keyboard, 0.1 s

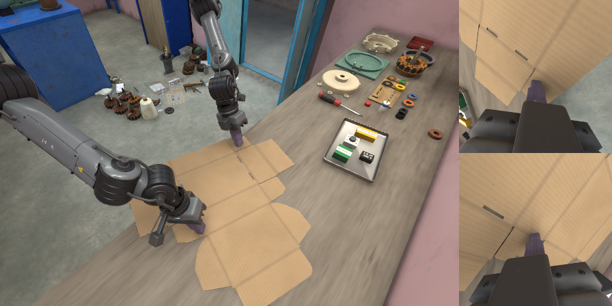R -69 613 246, 35 93 -6, 92 -35 -18, 0. L 45 613 563, 29 92 -25, -70 38 60, 0. Base. Camera 1409, 1 77 64, 100 -2 0

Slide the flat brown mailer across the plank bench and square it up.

-
